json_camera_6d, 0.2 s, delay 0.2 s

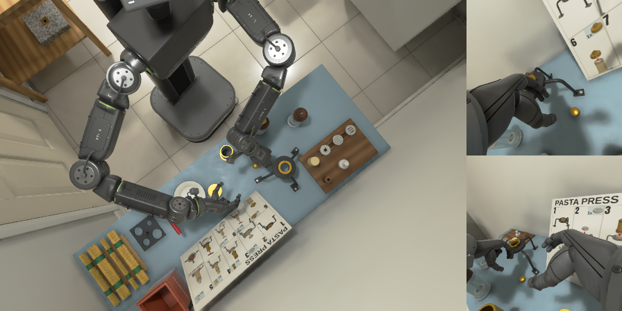R -13 126 1041, 47 -57 67, 80 60 -5, 62, tips 13 2 104, 20 77 105, 5 77 105, -8 34 55, -18 33 50. L 99 19 1126, 0 8 100, -87 -50 4, 33, tips 13 -17 104, 19 -62 105, 5 -62 105, -8 -34 55, -18 -33 50. Base. Camera 1255, 0 -9 -100
{"right": {"position": [-0.013, 0.126, 1.041], "rotation": [0.378, -0.559, -0.738, 0.799, 0.600, -0.045], "gripper": 0.062, "thumb": [0.013, 0.002, 0.104], "index": [0.020, 0.077, 0.105], "middle": [0.005, 0.077, 0.105], "ring": [-0.008, 0.034, 0.055], "little": [-0.018, 0.033, 0.050]}, "left": {"position": [0.099, 0.019, 1.126], "rotation": [-0.500, 0.863, -0.070, -0.866, -0.499, 0.040], "gripper": 0.033, "thumb": [0.013, -0.017, 0.104], "index": [0.019, -0.062, 0.105], "middle": [0.005, -0.062, 0.105], "ring": [-0.008, -0.034, 0.055], "little": [-0.018, -0.033, 0.050]}, "base": [0.000, 0.000, 0.000]}

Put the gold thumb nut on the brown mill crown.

{"right": {"position": [-0.018, 0.131, 1.041], "rotation": [0.369, -0.559, -0.742, 0.804, 0.593, -0.047], "gripper": 0.062, "thumb": [0.013, 0.002, 0.104], "index": [0.020, 0.077, 0.105], "middle": [0.005, 0.076, 0.105], "ring": [-0.008, 0.034, 0.055], "little": [-0.018, 0.033, 0.049]}, "left": {"position": [0.095, 0.031, 1.193], "rotation": [-0.501, 0.862, -0.076, -0.865, -0.500, 0.040], "gripper": 0.033, "thumb": [0.013, -0.016, 0.105], "index": [0.019, -0.062, 0.105], "middle": [0.005, -0.063, 0.106], "ring": [-0.008, -0.034, 0.055], "little": [-0.018, -0.032, 0.050]}, "base": [0.000, 0.000, 0.000]}
